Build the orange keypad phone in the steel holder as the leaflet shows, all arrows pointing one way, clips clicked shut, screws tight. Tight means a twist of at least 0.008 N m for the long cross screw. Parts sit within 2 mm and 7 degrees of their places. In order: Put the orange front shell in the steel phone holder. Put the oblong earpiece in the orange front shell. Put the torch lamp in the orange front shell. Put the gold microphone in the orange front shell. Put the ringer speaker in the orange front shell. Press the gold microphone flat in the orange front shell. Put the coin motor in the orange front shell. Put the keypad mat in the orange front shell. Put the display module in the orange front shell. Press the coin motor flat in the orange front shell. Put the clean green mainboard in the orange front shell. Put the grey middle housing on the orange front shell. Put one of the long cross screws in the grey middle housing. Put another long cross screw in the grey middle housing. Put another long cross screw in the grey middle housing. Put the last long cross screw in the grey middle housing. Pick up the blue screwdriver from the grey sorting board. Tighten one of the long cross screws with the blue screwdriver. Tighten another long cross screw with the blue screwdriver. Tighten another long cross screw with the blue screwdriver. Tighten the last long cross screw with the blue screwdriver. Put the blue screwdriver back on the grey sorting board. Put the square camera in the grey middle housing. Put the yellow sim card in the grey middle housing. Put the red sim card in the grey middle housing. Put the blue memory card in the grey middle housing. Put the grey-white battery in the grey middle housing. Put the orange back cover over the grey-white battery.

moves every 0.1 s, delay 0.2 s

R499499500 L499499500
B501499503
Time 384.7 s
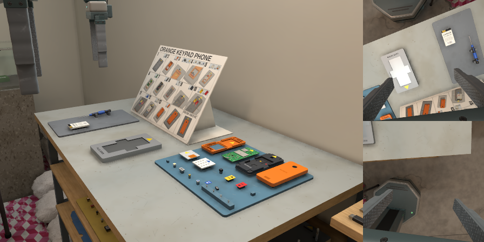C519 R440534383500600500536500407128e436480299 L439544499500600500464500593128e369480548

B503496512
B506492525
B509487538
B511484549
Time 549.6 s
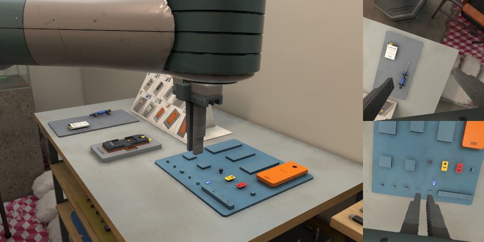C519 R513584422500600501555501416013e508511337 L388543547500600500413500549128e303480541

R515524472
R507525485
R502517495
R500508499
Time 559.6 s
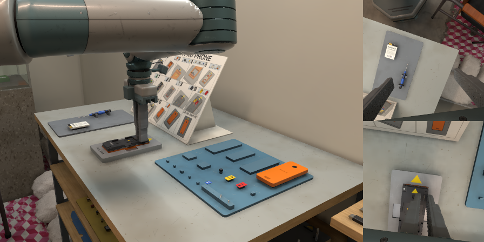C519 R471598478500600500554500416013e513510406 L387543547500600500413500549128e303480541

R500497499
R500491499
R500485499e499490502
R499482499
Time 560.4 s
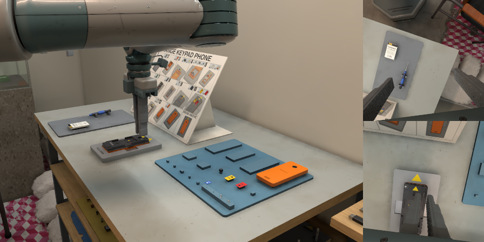C519 R471593478500600500554500416013e513507406 L387543547500600500413500549128e303479541

hold
R499506499
R499513499
R499517499
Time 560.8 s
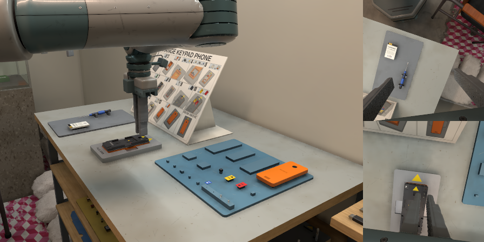C519 R472593478500600500554500416013e513507406 L388544547500600500413500549128e303479541

R499515500
R500509500
hold
hold
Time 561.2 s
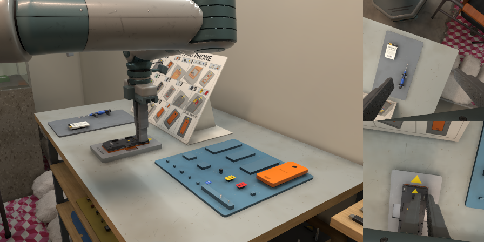C519 R471598478500600500554500416013e513510406 L388543547500600500413500549128e303479541

hold
R499497499
R499491499
R499485499
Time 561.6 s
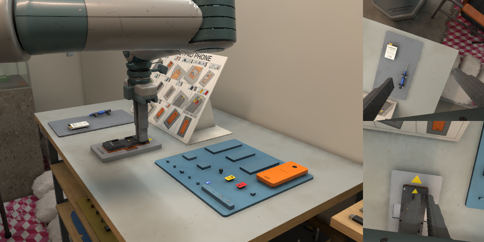C519 R471598478500600500554500416013e513510406 L387544547500600500413500549128e303479541

R499482499
R499487499
R499493499
hold
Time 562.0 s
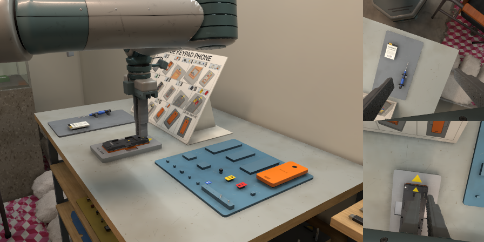C519 R471593478500600500554500416013e513508406 L387543547500600500413500549128e303479541

hold
hold
hold
hold
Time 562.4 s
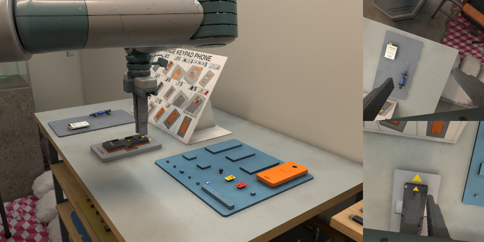C519 R471593478500600500554500416013e513508406 L388544547500600500413500549128e303479541

hold
hold
R500500499
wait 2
R499499499
hold
R499503499
R499509499
R499515499
R499516500
R499512500
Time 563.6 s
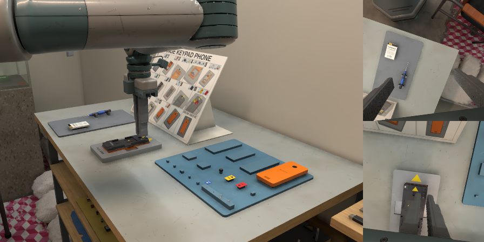C519 R472595477500600500554500416013e513509406 L387543547500600500413500549128e303479541

hold
R499504499
hold
hold
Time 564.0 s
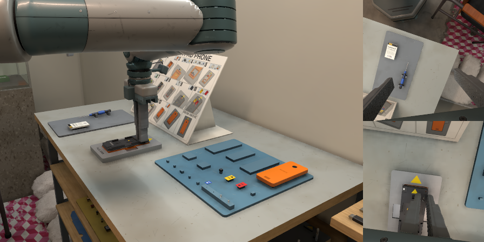C519 R472598478500600500554500416013e513510406 L387543547500600500413500549128e303479541

R499498499
R499491499
R499485499
R499482499e500488500
R499487499e499491502
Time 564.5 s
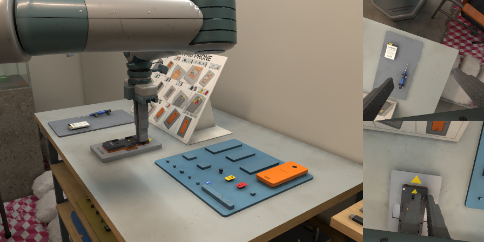C519 R472597478500600500554500416013e513510406 L388544547500600500413500549128e303479541

R499493499
hold
hold
hold
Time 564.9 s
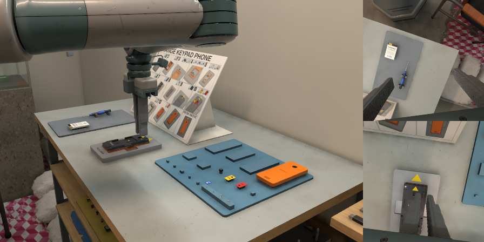C519 R472593478500600500554500416013e513507406 L387544547500600500413500549128e303480541

R495503497
R492506495
R492509495
R495508496
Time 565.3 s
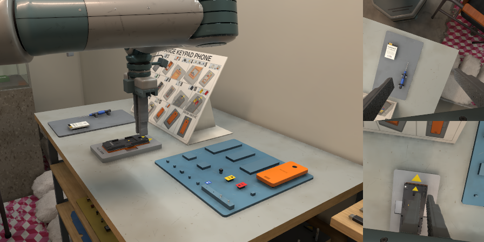C519 R471593477500600500554500416013e513508406 L388543547500600500413500549128e303480541

R497507498
R499505499
R499504499
R500503499
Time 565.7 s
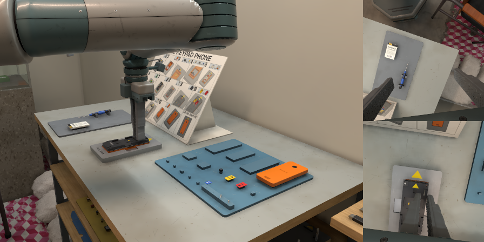C519 R469596476500600500554500416013e513509406 L388544547500600500413500549128e303480541

R499502499
R499501499
hold
hold
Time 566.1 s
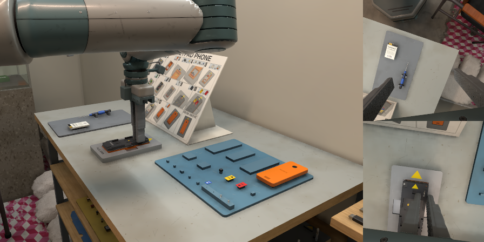C519 R470598476500600500554500416013e513510406 L388544547500600500413500549128e303480541

hold
hold
hold
R499499500500500500494
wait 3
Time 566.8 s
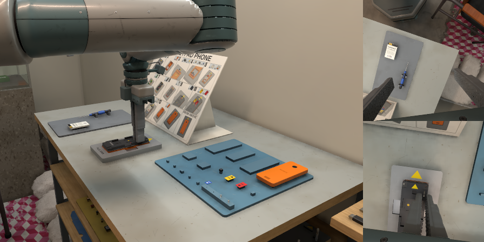C519 R469598476500600500554500416005e513510406 L388544547500600500413500549128e303480541

R499499499500500500495
hold
hold
hold
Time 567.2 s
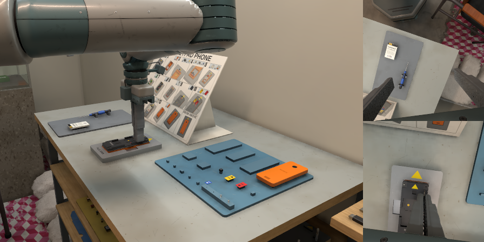C519 R469598476500600500554500416003e513510406 L388544547500600500413500549128e303480541

hold
R500496500
R500493500
R500489500
R499488499
R499487499
R499488499
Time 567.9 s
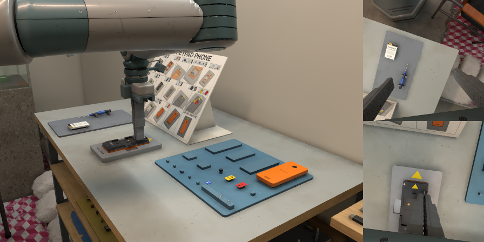C519 R470596476500600500554500416003e513509406 L388544547500600500413500549128e303480541

hold
hold
R499498499
hold
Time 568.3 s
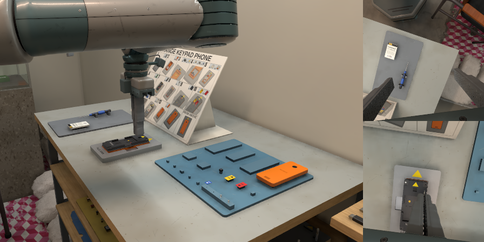C519 R470592476500600500554500416003e513507405 L387543547500600500413500549128e303480541

hold
R499497500501500500500
R499495500502501501500
R498492500503503503500
R497491500504506505500
R495490499505508507500
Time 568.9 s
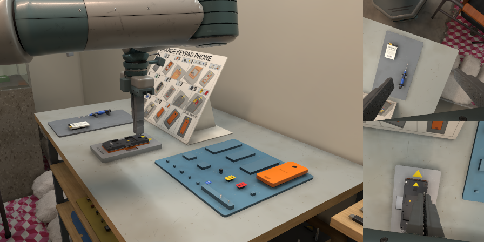C519 R470591476499600501554502416003e514507404 L388544547500600500413500549128e303480541

R495490499506509509500
R494489498507510510500
R494489498507511511500
R492489497508512511500
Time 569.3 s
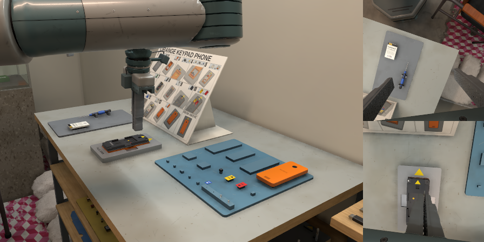C519 R468588476491599508545511411003e515508396 L388544547500600500413500549128e303480541

R491489496508513512500
R490490495508513513500
R489491495507514514500e502505466
R489492494507514515500e500505467
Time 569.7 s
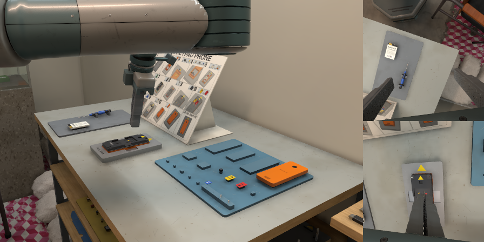C519 R466584476479596519529525407003e517510385 L388544547500600500413500549128e303480541

R488492493507515516500
R488493492507515516500
R487493492507516517500
R487494492507516517500
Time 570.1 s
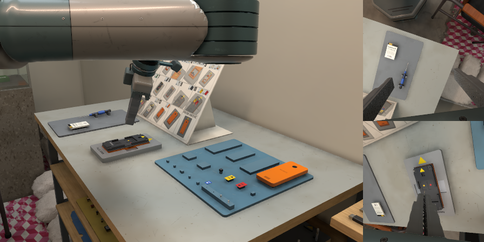C519 R462582473467589532507536407003e516512372 L388544547500600500413500549128e303480541

R487495492507516518500
R488495492507515518500
R489496492507514517500
R492497494505510512500
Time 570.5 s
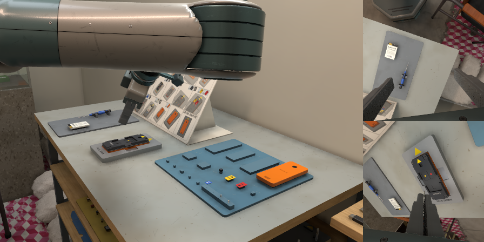C519 R458580471457578546481542411003e515515359 L388543547500600500413500549128e303480541

hold
hold
hold
hold
